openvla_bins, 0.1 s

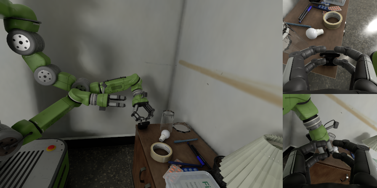R -81 45 739, 97 10 20, 21 -12 -97, 12, tips 18 -14 131, 18 14 131, -18 14 131, -18 -14 131. L 21 146 758, 25 90 -37, -90 7 -43, 17, tips 18 17 130, 18 -16 131, -18 -17 131, -18 17 131. Camera 445, 8 -94 -32

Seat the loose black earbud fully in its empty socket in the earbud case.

128 128 128 128 128 128 24 128 128 128 128 128 128 128 128 128 128 128 128 128 130 129 128 128 128 35 128 128 128 128 128 128 128 128 128 128 128 128
